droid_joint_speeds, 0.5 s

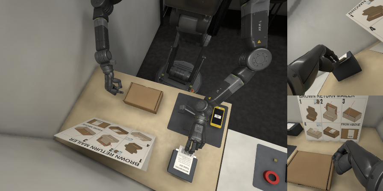R joints 69 41 -90 74 88 -28 41, 596 -154 922, -7 58 -81, 100 0 -9, 0, tips 21 44 80, 17 48 124, 6 44 74, -10 40 66, -22 38 60. L joints 46 32 -71 56 -60 -37 130, 696 308 890, 76 11 -64, -63 -9 -77, 0, tips 15 -42 123, 22 -52 125, 1 -53 125, -10 -41 57, -22 -41 52. Torso joints 385. Base. Camera 764 217 1637, -27 -31 -91, -50 85 -14

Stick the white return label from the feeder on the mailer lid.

[0.00, 0.00, 0.00, 0.00, 0.00, 0.00, 0.00, 1.00, 0.000, 0.000, 0.000, 0.000, 0.000, 0.000, 0.000, 0.000, 0.000, 0.000, 0.000, 0.000, 0.000, 0.000, 0.000, 0.02, 0.43, 0.00, 0.89, 0.63, -0.27, -0.64, 1.00, -0.003, 0.003, 0.003, 0.000, 0.005, -0.002, 0.000, 0.000, 0.000, -0.002, -0.004, -0.001, 0.000, 0.000, 0.000, -0.002, 0.000, 0.000, 0.000]
